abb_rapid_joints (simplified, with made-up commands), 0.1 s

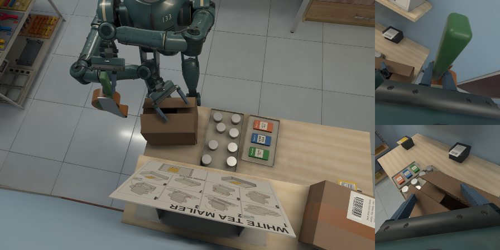R joints 87 18 -81 107 -129 63 51, 497 100 247, 57 54 -62, 69 -72 1, 109. L joints 115 -6 -77 82 -123 95 90, 499 -133 430, 83 -8 -56, 1 -99 17, 22. Torso joints 349. Base. Camera 947 227 1228, -36 -7 -93, -2 100 -7
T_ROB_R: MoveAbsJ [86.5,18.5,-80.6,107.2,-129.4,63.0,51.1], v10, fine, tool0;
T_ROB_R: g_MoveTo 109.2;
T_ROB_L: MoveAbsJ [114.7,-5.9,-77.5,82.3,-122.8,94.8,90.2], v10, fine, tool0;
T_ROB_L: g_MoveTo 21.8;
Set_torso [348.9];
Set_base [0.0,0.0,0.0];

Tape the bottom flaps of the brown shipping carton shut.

T_ROB_R: MoveAbsJ [84.1,14.9,-82.8,108.4,-140.3,70.7,64.2], v150, fine, tool0;
T_ROB_R: g_MoveTo 109.6;
T_ROB_L: MoveAbsJ [113.3,-4.7,-78.5,85.0,-123.5,94.8,91.4], v150, fine, tool0;
T_ROB_L: g_MoveTo 0.3;
Set_base [0.0,0.2,0.0];
